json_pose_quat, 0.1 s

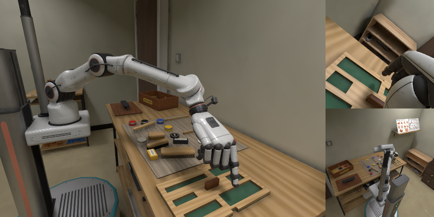R 573 -688 80, 0 -2 -100, 7 -100 2, 99, tips 21 -16 175, 22 148 176, 9 61 107, -14 57 94, -31 55 85. Base. Camera 203 -1056 440, 40 87 -29, 91 -41 1
{"arm": {"position": [0.573, -0.688, 0.080], "rotation": [0.010, 0.999, 0.034, 0.002], "gripper": 0.099, "thumb": [0.021, -0.016, 0.175], "index": [0.022, 0.148, 0.176], "middle": [0.009, 0.061, 0.107], "ring": [-0.014, 0.057, 0.094], "little": [-0.031, 0.055, 0.085]}, "base": [0.000, 0.000, 0.000]}

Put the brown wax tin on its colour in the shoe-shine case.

{"arm": {"position": [0.575, -0.687, 0.081], "gripper": 0.095, "thumb": [0.021, -0.013, 0.176], "index": [0.021, 0.139, 0.178], "middle": [0.008, 0.061, 0.107], "little": [-0.030, 0.055, 0.085]}}
